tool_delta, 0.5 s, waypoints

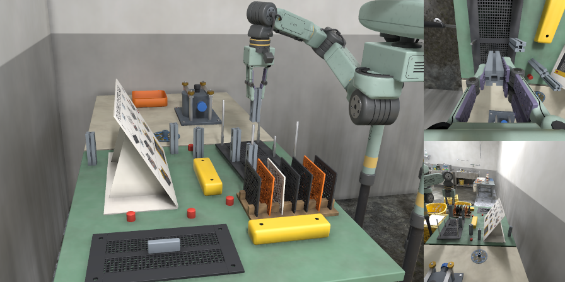R 150 309 1265, 0 100 1, -96 0 -29, 25. Base. Camera 549, 1 35 94, 100 -2 0

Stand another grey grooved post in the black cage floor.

R521430534501502502490 B500500500
